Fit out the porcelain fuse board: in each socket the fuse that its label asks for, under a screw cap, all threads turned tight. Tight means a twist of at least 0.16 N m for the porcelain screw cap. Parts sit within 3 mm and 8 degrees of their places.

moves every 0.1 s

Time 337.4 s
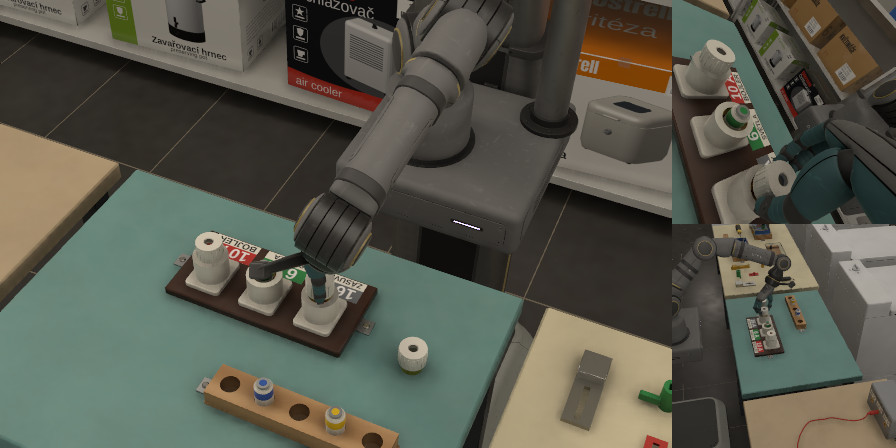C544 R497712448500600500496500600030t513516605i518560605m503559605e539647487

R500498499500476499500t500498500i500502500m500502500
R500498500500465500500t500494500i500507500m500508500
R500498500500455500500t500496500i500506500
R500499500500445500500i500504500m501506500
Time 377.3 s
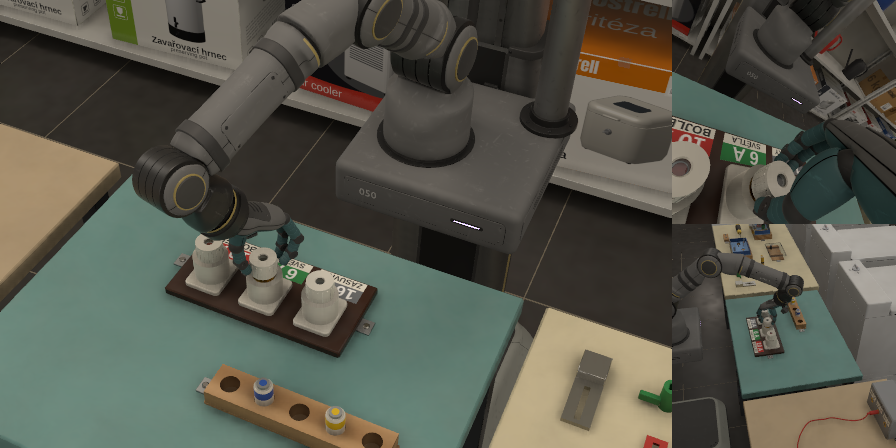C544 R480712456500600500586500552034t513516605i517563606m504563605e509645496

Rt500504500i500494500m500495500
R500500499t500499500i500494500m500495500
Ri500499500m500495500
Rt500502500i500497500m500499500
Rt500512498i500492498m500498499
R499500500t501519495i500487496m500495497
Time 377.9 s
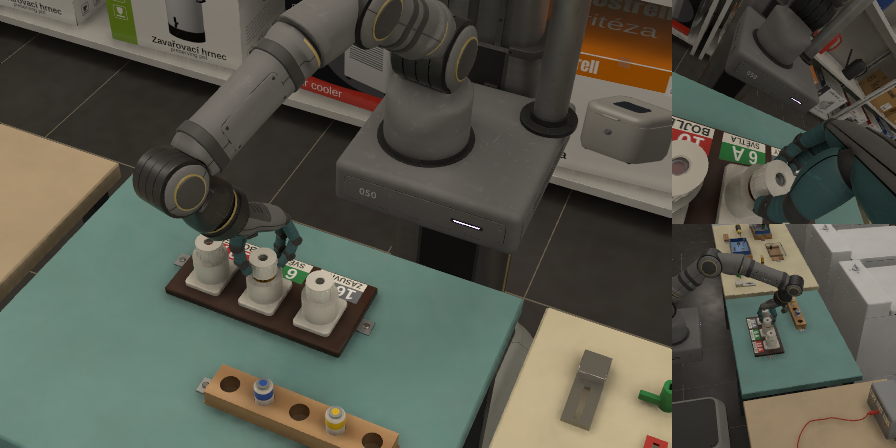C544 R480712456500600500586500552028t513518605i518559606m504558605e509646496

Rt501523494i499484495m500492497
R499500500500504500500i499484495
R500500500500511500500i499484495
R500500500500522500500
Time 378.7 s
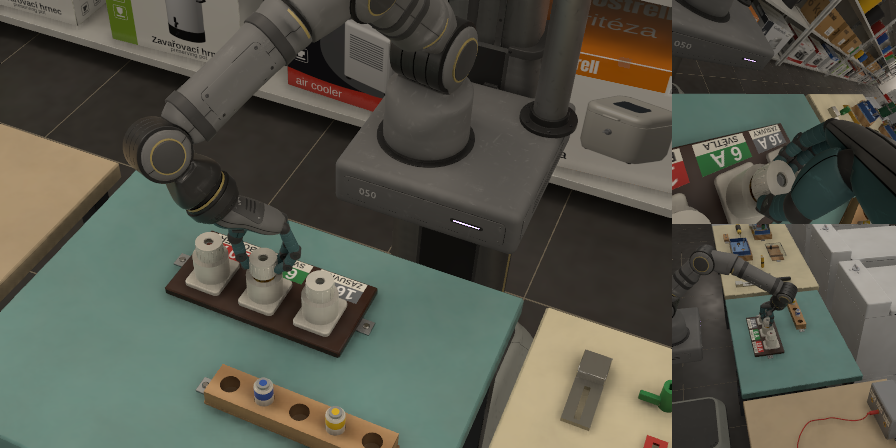C544 R480712456500600500600500491026t512519605i518558605m503558605e509640502

R500500500500564500500
R500500499500565500500t504522493
R500500500500565500500
R499500500500564500500
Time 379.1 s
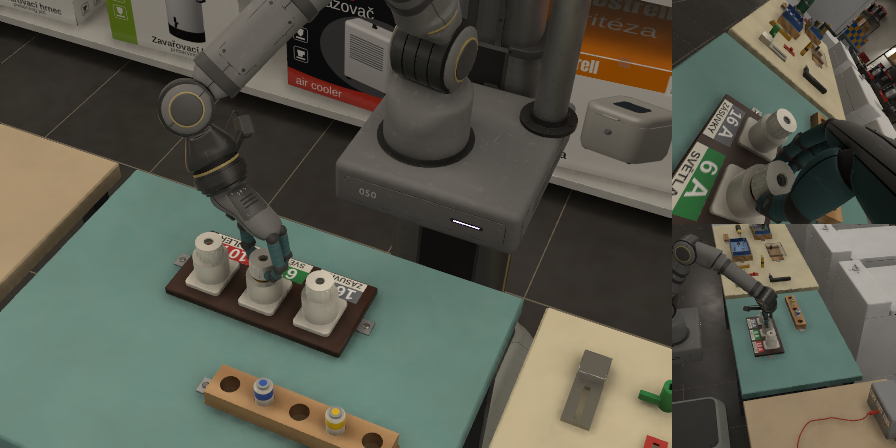C544 R480712456500600500571501430026t512519604i518557605m503558605e517631512

R500500500500564500500
R500500500499564500500
R500500500500564500500
R499500501500556500500
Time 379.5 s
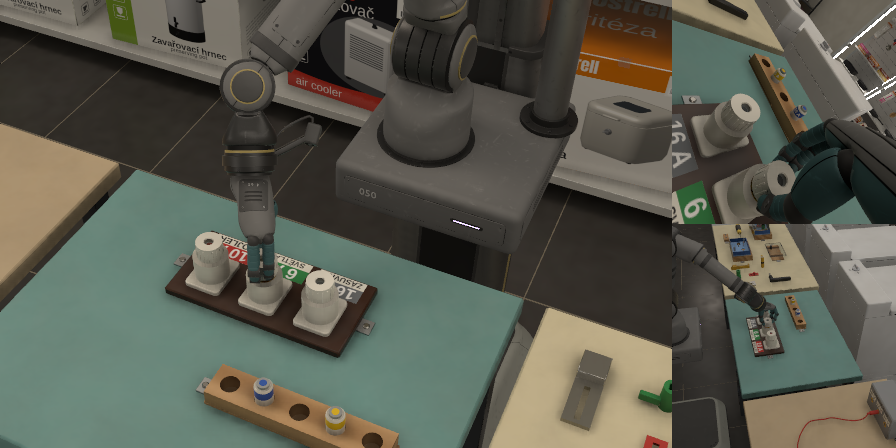C544 R480712456500600501492501400026t512519604i518558605m503558605e527624525

R499500500500544500500
R499500500500533501500
R500500500500527501500
R500500500500525501500t505521494i498483495
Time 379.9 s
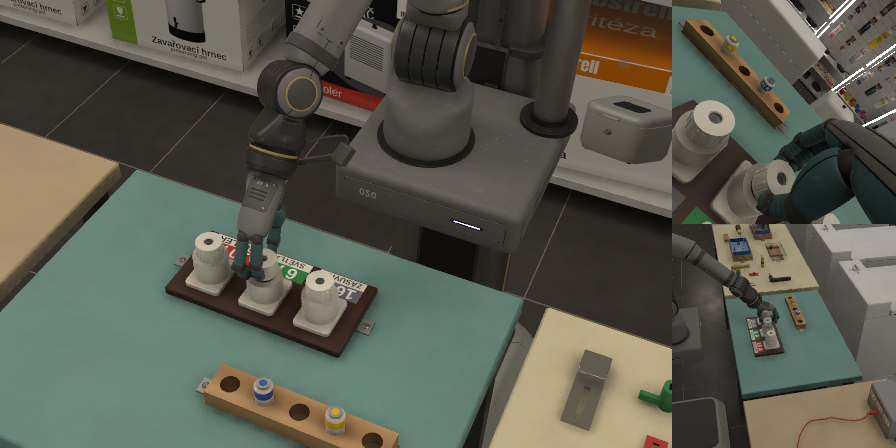C544 R480712456500600500452500412026t512519604i518558605m503558605e532623531

R500500500500525500500
R500500500501525500500
R500500500501525500500
R500500500501525501500
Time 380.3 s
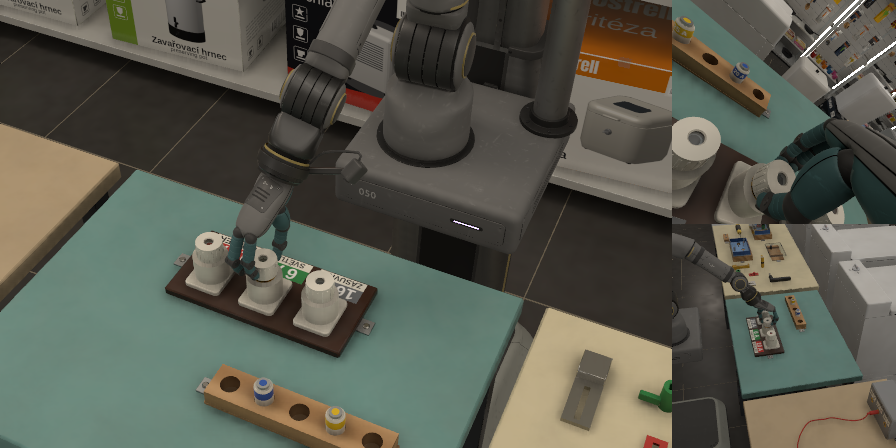C544 R480712456501600499428500430026t513520604i517559606m503559605e533623531

R499500500501526501500
R499500500501534501500
R499500500501547501500
R499500499501558501500
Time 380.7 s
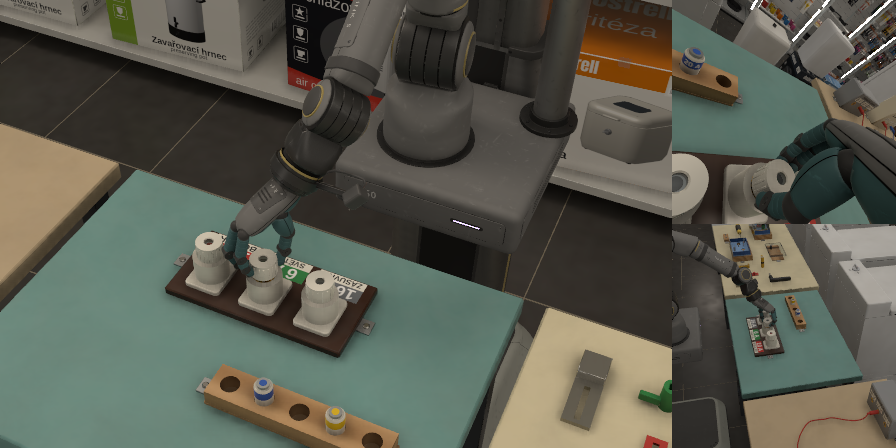C544 R480712456501600499405501468026t514520604i517559606m503558605e533623528

R499500499501563501500
R499500500501564501500t501520494
R499500500502565501500
R499500500502565500500
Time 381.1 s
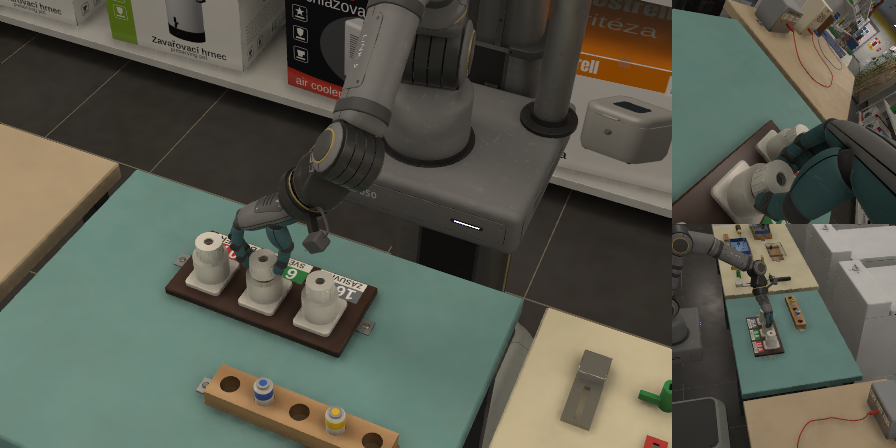C544 R480713456500600499410500544026t514519604i517558606m503558605e530627514

R499500500501565500500
R500500500501564500500
R500500500501564500500
R500500500500560500500
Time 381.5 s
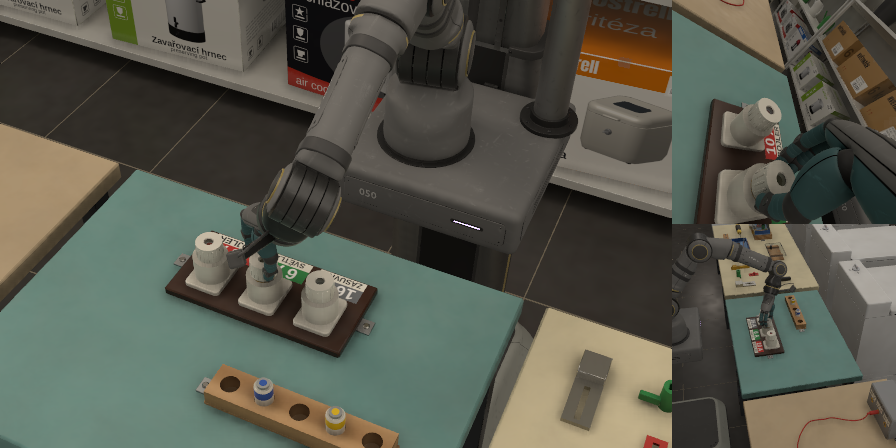C544 R480713456500600500467500594026t514519604i517558606m503558605e525637499

R500500500500554500500
R500500500500543500500
R500500500500531500500
R500499500500519500500
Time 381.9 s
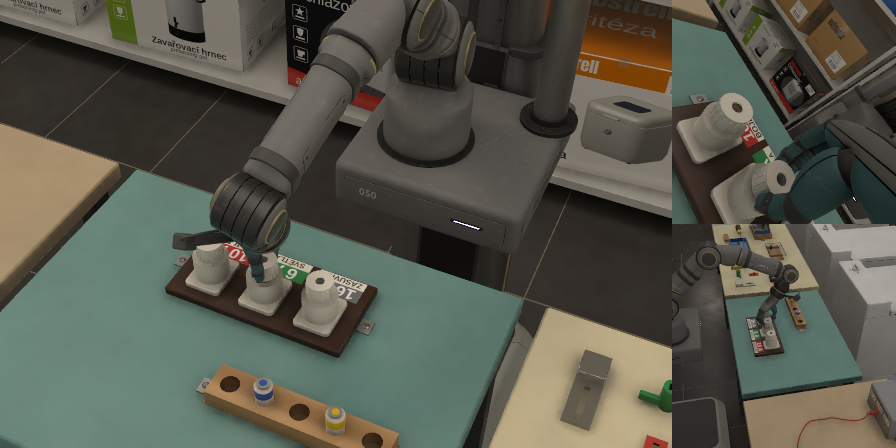C544 R480713456500600500513500599026t514519604i517558606m503558605e520644492

hold
Rt501521494
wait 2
Rt500515497i500488497m501495499
R500500500500499500500t500505499i500497499m500498499
R499500500500496500500t500499500i500501500m500501500
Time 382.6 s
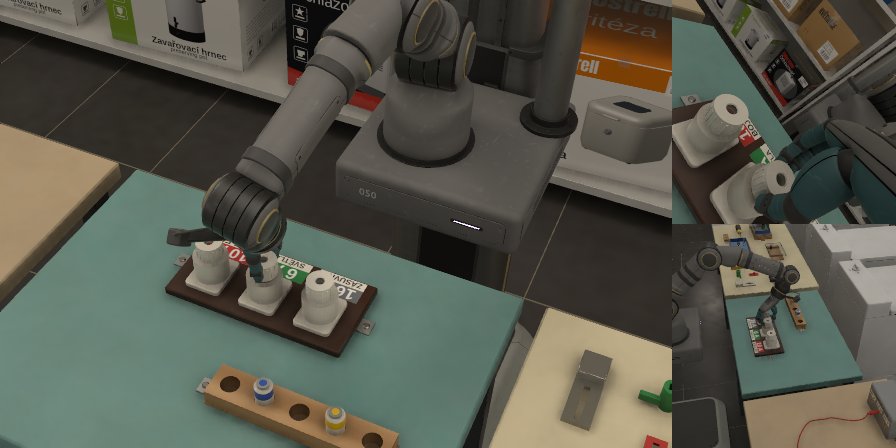C544 R480713456500600500520500598028t513518605i517558606m503558605e519644492

R499500500500493500500t500499500i500501500m500501500
R499499500500485500500t500498500i500502500m500502500
R500500500500477500500t500498500i500502500m500503500
R500500500500465500500t500494500i500507500m500506500
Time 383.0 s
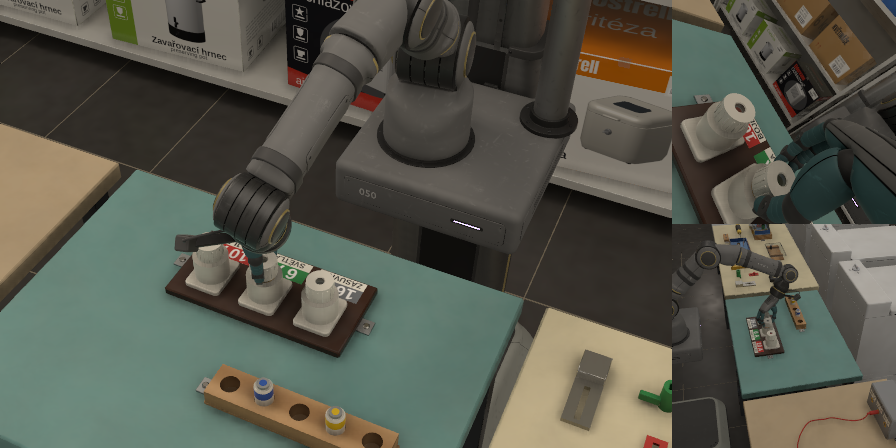C544 R480713456500600500505500600032t514516605i517561606m503561605e521643493

R500500500500455500500m500506500
R499499500500445500500t499497500
R499499500500438500500i500501500
R500499500500434500500
